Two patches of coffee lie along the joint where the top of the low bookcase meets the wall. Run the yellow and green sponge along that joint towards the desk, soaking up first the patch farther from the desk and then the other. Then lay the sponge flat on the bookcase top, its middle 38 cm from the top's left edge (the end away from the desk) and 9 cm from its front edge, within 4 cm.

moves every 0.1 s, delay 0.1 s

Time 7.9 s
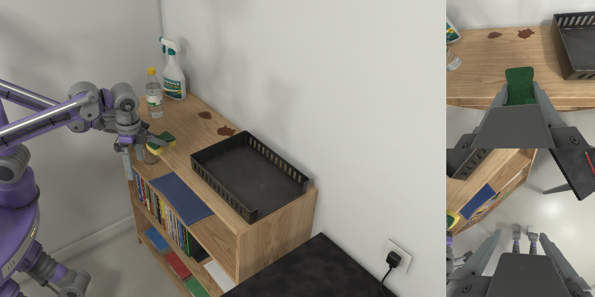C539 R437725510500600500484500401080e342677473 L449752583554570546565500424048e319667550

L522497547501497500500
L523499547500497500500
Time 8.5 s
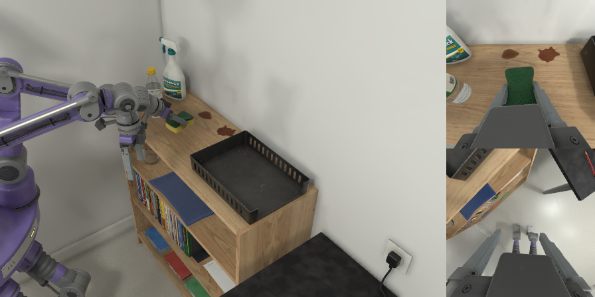C539 R437725510500600500484500401080e342677473 L464752615549571551571501429048e339670552

L518507548500498500500
L516508548500498500500
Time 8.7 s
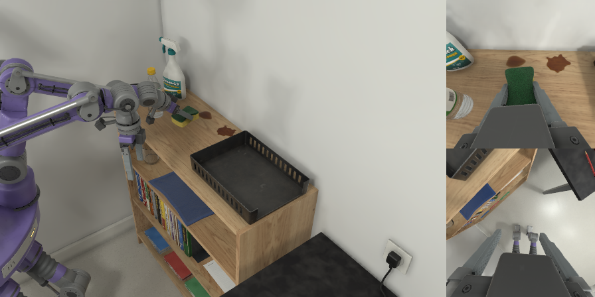C539 R437725510500600500484500401080e342677473 L468753625548571551572501431048e346672556

L514509548500498500500
L512509546500498500500
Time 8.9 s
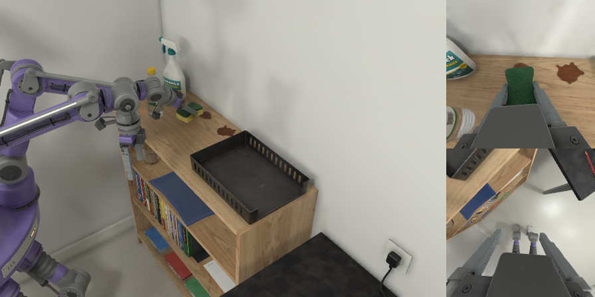C539 R437725510500600500484500401080e342677473 L471755636547571552573501432048e352675560

L508508540
L505507532500499499500
